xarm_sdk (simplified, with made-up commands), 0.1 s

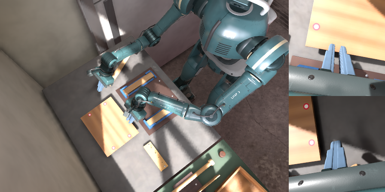R 632 -246 86, 51 3 -86, 7 -100 0, 0. L 601 -7 79, 46 1 -89, 2 -100 0, 11. Base. Camera 695 342 1185, -19 -34 -92, -81 59 -5
right.set_servo_cartesian([631.8, -246.3, 85.7, 179.9, -30.5, 3.9])
right.set_gripper_position(0)
left.set_servo_cartesian([600.9, -6.5, 79.0, 180.0, -27.6, 1.1])
left.set_gripper_position(83)
base.move(0.0, 0.0, 0.0)

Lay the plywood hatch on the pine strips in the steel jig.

right.set_servo_cartesian([663.7, -230.9, 81.7, 179.9, -30.6, 3.1])
left.set_servo_cartesian([638.3, 31.0, 77.5, 179.9, -28.6, 1.3])
left.set_gripper_position(64)
